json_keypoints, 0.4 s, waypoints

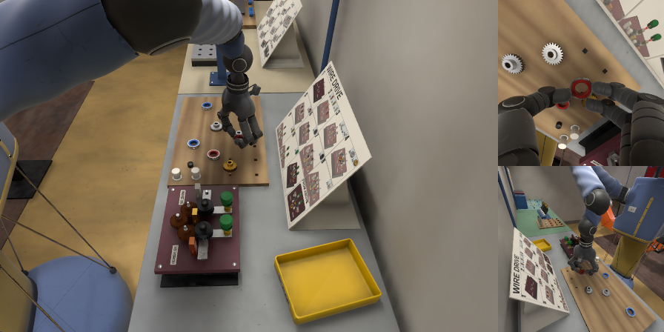R 785 29 67, -2 0 -100, 42 -91 -1, 26, tips 0 -27 159, 15 26 161, -15 17 159. Base. Camera 590 -725 730, 21 68 -71, 96 -29 1
{"arm": {"points": [787.1, 29.4, 186.6, 775.3, 50.0, 66.7, 794.7, 8.2, 66.5], "thumb": [0.0, -26.9, 159.3], "index": [15.2, 26.0, 161.1], "middle": [-15.2, 17.4, 158.9]}, "base": [0.0, 0.0, 0.000]}

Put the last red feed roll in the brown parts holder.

{"arm": {"points": [787.4, 28.2, 135.4, 779.6, 42.2, 15.5, 793.8, 14.6, 15.3], "thumb": [0.0, -19.1, 155.8], "index": [15.2, 15.9, 157.0], "middle": [-15.2, 15.1, 157.8]}, "base": [0.1, 0.1, 0.000]}
